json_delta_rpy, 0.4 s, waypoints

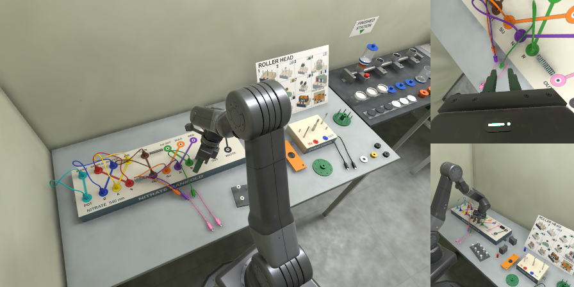R 504 -46 137, -1 42 -91, 61 -72 -34, 24. Base. Camera 58 265 1009, 45 -40 -80, -61 -79 5

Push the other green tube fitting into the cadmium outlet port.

{"arm": {"position": {"x": -26.5, "y": 25.0, "z": -77.7}, "rotation": {"roll": -8.7, "pitch": 11.1, "yaw": -24.3}}, "base": {"forward": -0.1, "left": 0.0, "turn_left": 0.0}}
